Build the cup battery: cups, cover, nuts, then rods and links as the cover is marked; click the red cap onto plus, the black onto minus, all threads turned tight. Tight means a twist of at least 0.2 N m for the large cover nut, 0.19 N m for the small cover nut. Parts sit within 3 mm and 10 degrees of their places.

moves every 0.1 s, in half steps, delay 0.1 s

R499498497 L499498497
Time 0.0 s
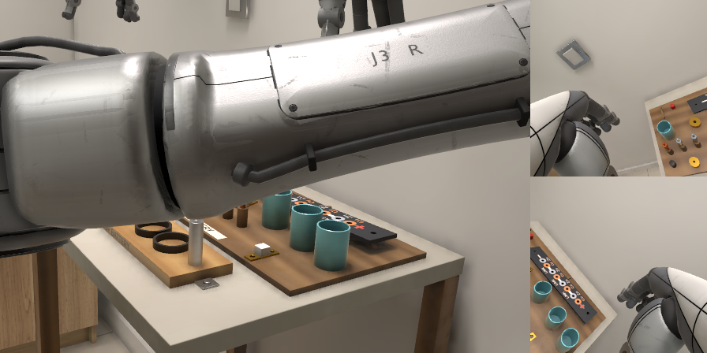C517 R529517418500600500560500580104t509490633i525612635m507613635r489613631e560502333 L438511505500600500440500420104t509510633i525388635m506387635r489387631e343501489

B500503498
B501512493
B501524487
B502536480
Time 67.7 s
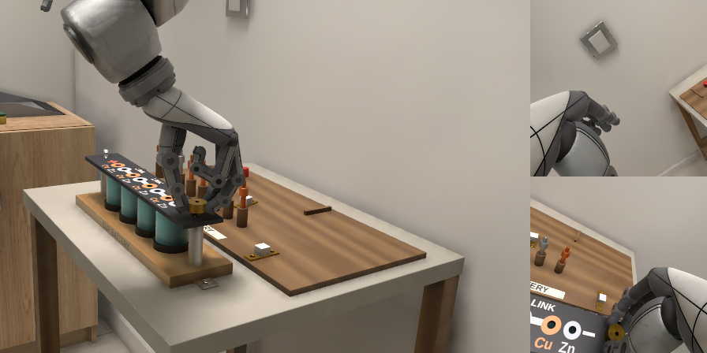C517 R488561422499600501600501509016t516534634i526566635m507567635r489547560e483469348 L413510554500600500419500441104t509510633i525388635m506387635r489387631e315500556

R499500497496614498500t500513496e515482629
R499500497496614500500t500513496
R499500497497614501500t500513496e511506588
R499500497499614502500t500513496
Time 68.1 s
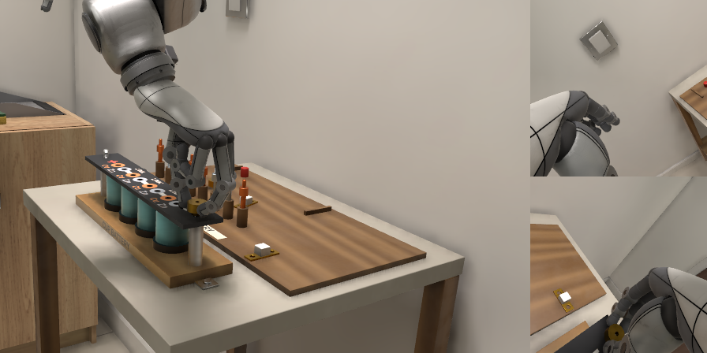C517 R488561423500600501576500435016t516534634i526566635m507567635r489547560e485468369 L413511554500600500419500441104t509510633i525388635m506387635r489387631e314500556

R499500497500612500500t500513496
R499500497499612502500t500512496e516524528
R497500496499612502500t500512496
R497500496500612500500t500512496
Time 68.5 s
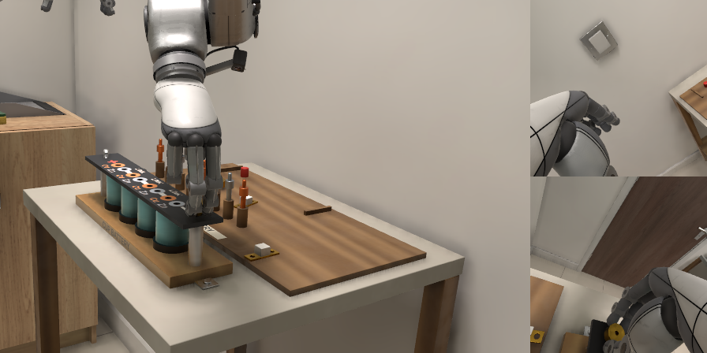C517 R488561423500600500507500400016t516535634i526566635m507567635r489547560e488472375 L413510554500600500419500441104t509510633i525388635m506387635r489387631e314500556

R497500496500612500500t500512497i498494498e514526480
R497498496502612501500t500512497
R497498496502612501500t500512497e517538442
R497500496502612501500t500512497e519546425
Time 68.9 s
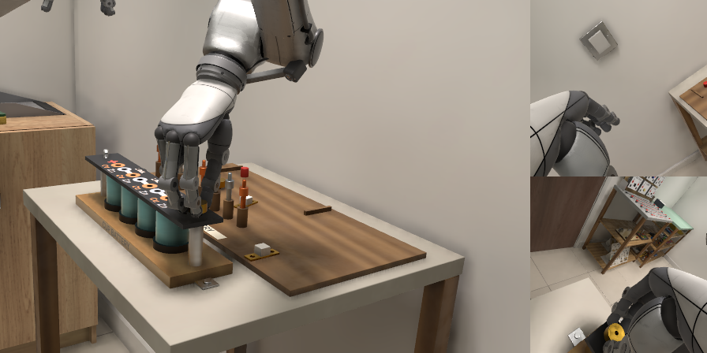C517 R488561422501600500434500425016t516534634i526566635m507567635r489547560e491477367 L413510554500600500419500441104t509510633i525388635m506387635r489387631e314500556

R497500496502612501500t500513497e513546413
R496498498502612501500t500513497
R496500498502612501500t500513496
R496500498503612499500t500513496e480526395
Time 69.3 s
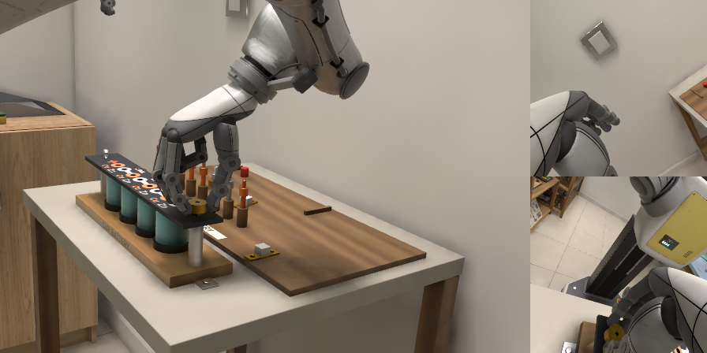C517 R488561422500600499400500495016t516534634i526566635m507566635r489547560e491483349 L413510554500600500419500441104t509510633i525388635m506387635r489387631e314500556

R498498499503614499500t500513496i499495499m500496499
R498498499503614499500t500513496e463524393
R498498499503612499500t500513496
R498500499503612499500t500513496m500495498e456518412
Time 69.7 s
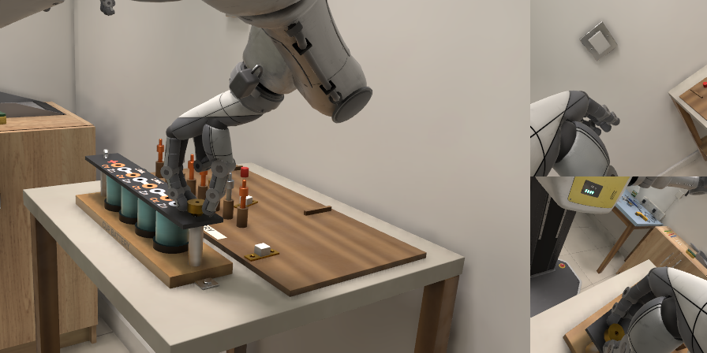C517 R488561422500600498427501568016t516534634i526566635m507567635r489547560e484488328 L413510554500600500419500441104t509510633i525388635m506387635r489387631e314500556

R498500499503606499500t500513496i499494498
R497498501503596499500t500512496
R497498501503570499500t500512496e478502472
R497498501502534501500t500513496
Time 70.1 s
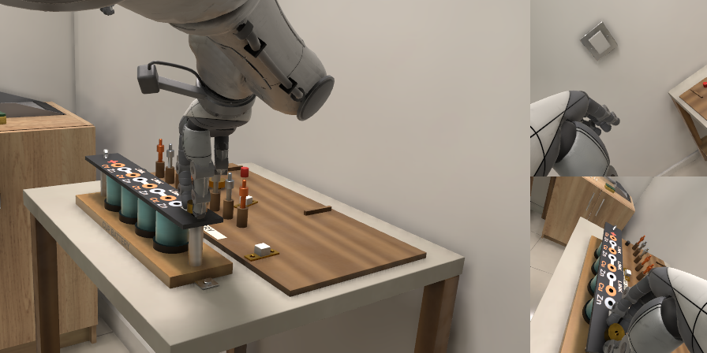C517 R488561422500600499489501599016t516534634i526566635m507567635r489547560e477488317 L413510554500600500419500441104t509510633i525388635m506387635r489387631e314500556

Rt500514497i499495499
R500498500500500500500t500513497
Rt500514497
R498500499500492500500t500507498i499498499m500498499
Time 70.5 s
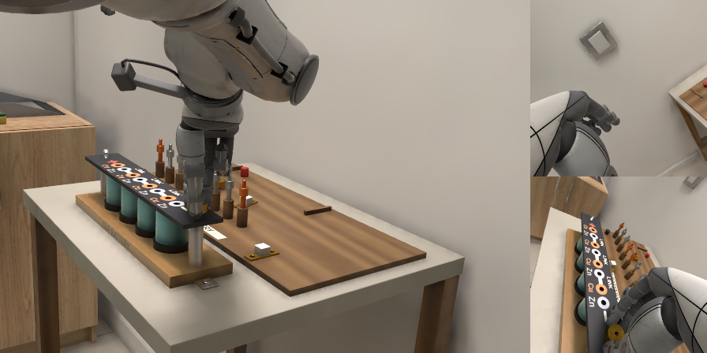C517 R488561422500600500497500600016t516534634i526566635m507566635r489547560e476489316 L413510554500600500419500441104t509510633i525388635m506387635r489387631e314500556

R498500499500476500500t500500499i500500499m500499500
R498500499497448501500t500499500m500501500
R498500499498414499500t500499500i500501500
R498500499500392500500t500499500m500501500
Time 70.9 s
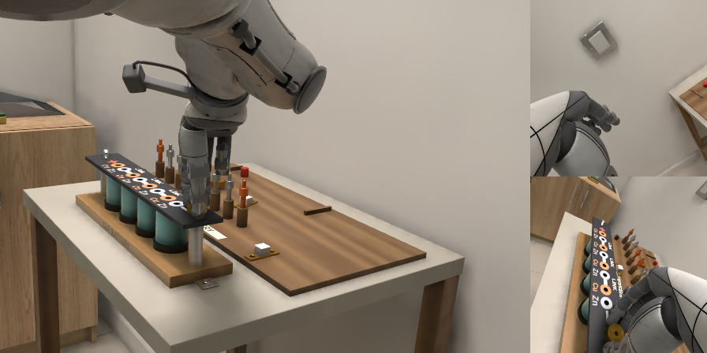C517 R488561422500600499473501596019t516532634i527567635m507568635r489547560e480491320 L413510554500600500419500441104t509510633i525388635m506387635r489387631e314500556

R498500499502386501500i500501500m500501499
R497500501499384502500t500498499i500502500m500503499e556504596
R497498501499384502500t500498500i500502500m500502500
R497498501498384499500r500499502
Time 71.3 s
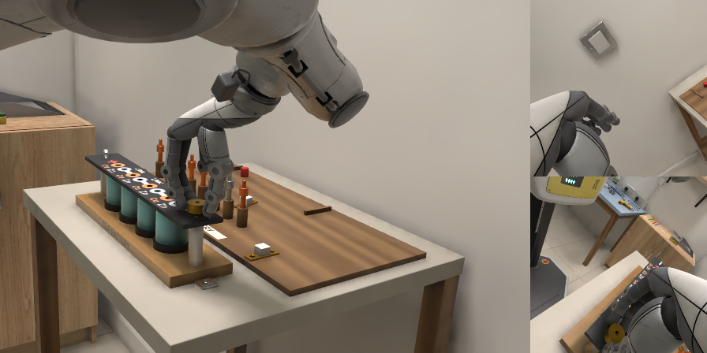C517 R488562422500600500412500547023t515531634i526569635m507570635r489547560e491492337 L413510554500600500419500441104t509510633i525388635m506387635r489387631e314500556

R498498499498384499500r500499505e536496609
R498500499498384499500i499501500m500501500r500499506
R498498499498384499500r500499506
R499498497497384496500r500499505e512490590
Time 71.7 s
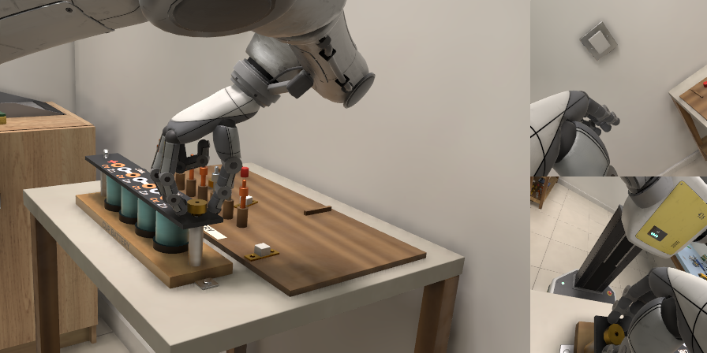C517 R488562423499600502405500468025t515529634i526571635m507571635r489545566e496492356 L413510554500600500419500441104t509510633i525388635m506387635r489387631e314500556

R499498497497384496500r500499504
R499498497497384496500r500499503e499480571
R498498499499384497500e484450561
R499496497499384497500e474434550
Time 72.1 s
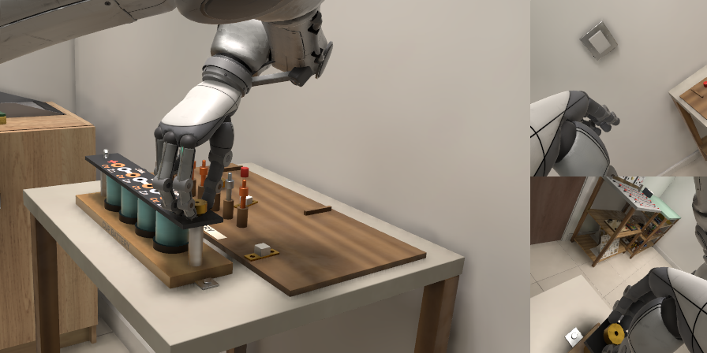C517 R488562422499600501458501409026t515529634i525571635m507572635r489544571e496487368 L413510554500600500419500441104t509510633i525388635m506387635r489387631e314500556

R499496497499384497500
R501496498499384497500e483466507
R502498496499384497500
R502498496502384496500
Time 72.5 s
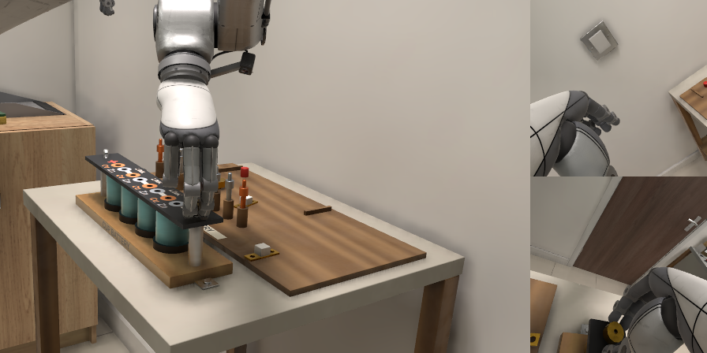C517 R487562423499600500538501407026t515529634i525571635m507572635r489543571e492478370 L413510554500600500419500441104t509510633i525388635m506387635r489387631e314500556

R500498496501384498500e487484445
R499496497501384498500
R499496497501384498500
R501498498503386499500
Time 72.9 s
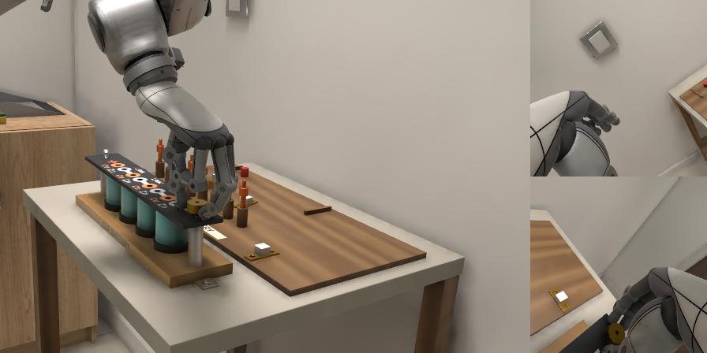C517 R487562422499600499593501464026t515529634i525571635m507572635r489543571e489477355 L413510554500600500419500441104t509510633i525388635m506387635r489387631e314500556

R502498496502386501500
R499498497502384501500
R499498497503384499500
R499498497504392500500t501504500i500498500m500497500
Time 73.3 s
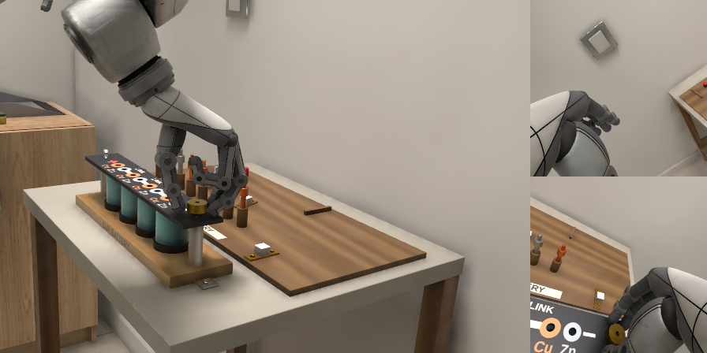C517 R487562423499600498590502544026t515529634i525571635m507572635r489543571e483484328 L413510554500600500419500441104t509510633i525388635m506387635r489387631e314500556

R500498496504404502500t501505500i500496500m500496500e460536416
R501498498504430502500t501505500m500496500
R502496501504466500500t501504500i500501500m500501500
Rt500502499i500499500m500499500
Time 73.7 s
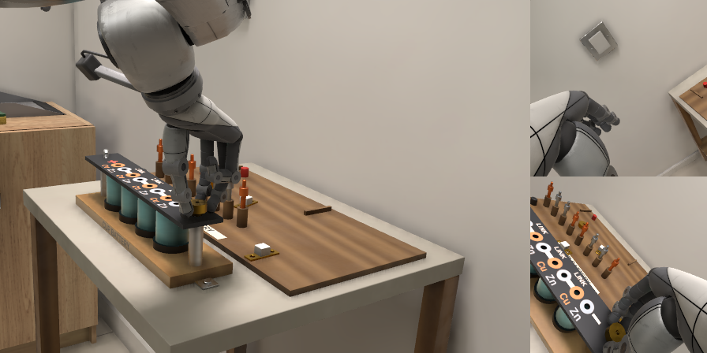C517 R488562422500600498550501587019t516533635i526568635m507569635r489543571e477490317 L413510554500600500419500441104t509510633i525388635m506387635r489387631e314500556

Rt501508498i500497500m500497499r500500499
R500500500502500501500t501512496i499494499m500494498r500500497
Rt501511497i499496499
Rt501510498i499498499m500496499r500500497
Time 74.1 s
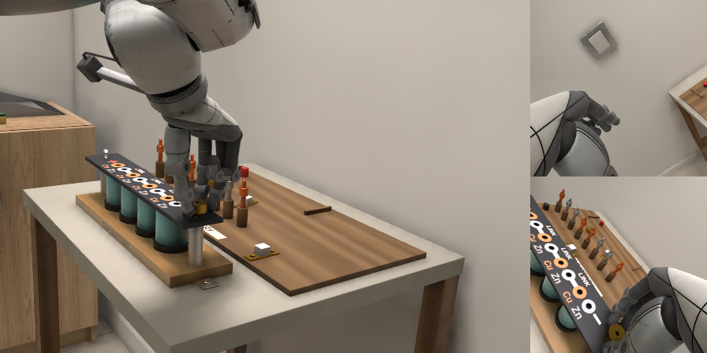C517 R488562422500600500549500587017t516534634i525567635m507568635r489544569e477490316 L413510554500600500419500441104t509510633i525388635m506387635r489387631e315500556

R498498499499518502500t501511497i500497499r500500497
R498498499499546502500t501513496m499495498r500500497
R498500499500576500500t501510497m499496498r500500497
R500498500499598497500t501511497m500495498r500501497
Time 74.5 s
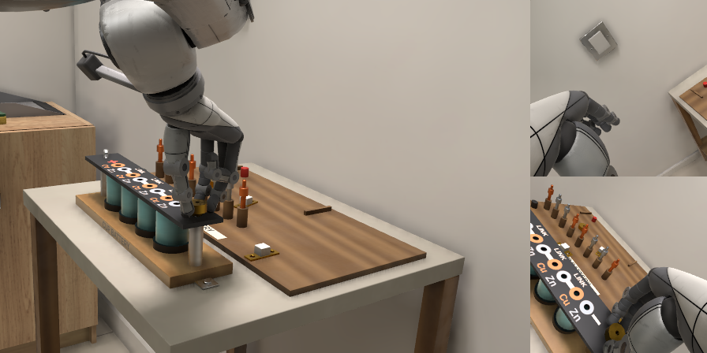C517 R488562422499600500566501575016t516535634i526567635m507568635r489544565e479487321 L413510554500600500419500441104t509510633i525388635m506387635r489387631e315500556

R499498502499610497500t500511497i499495498r500501497e549450624
R499498502499614497500t500511496r500501497
R500496500498616499500t500511497r500501498e538460647
R500498500498614499500t500511497r500501499
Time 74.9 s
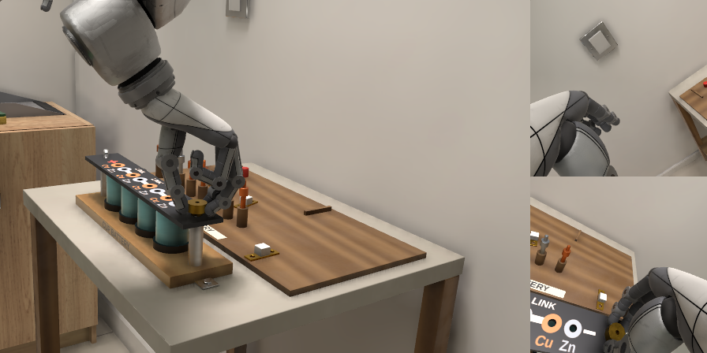C517 R487562422499600501599501510016t516535634i526567635m507567635r489545561e488479345 L413510554500600500419500441104t509510633i525388635m506387635r489387631e315500556

R501496498496614498500t500511497r500502499
R501498498496614498500t501512496e519500607
R501498498498614499500t501512496
R499498497498614499500t501512496e502494570
